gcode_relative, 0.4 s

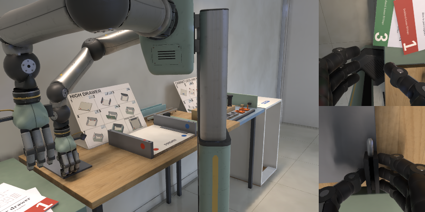R 463 103 30, 0 0 -100, -82 58 0, 12, tips 0 -15 144, 23 15 146, 0 15 146, -23 15 146. L 362 442 240, 0 0 -100, 72 -70 0, 34, tips 0 27 145, 23 -25 147, 0 -25 147, -23 -25 146. Base. Camera -27 1035 521, 11 -96 -24, -99 -11 -4

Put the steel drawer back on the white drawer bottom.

T1 G91 G1 X-2.7 Y-4.2 Z13.5 A5.7 B-4.3 C-0.6 S0.5
T2 G91 G1 X0.1 Y0.0 Z-0.1 A0.0 B0.0 C0.0 S34.1
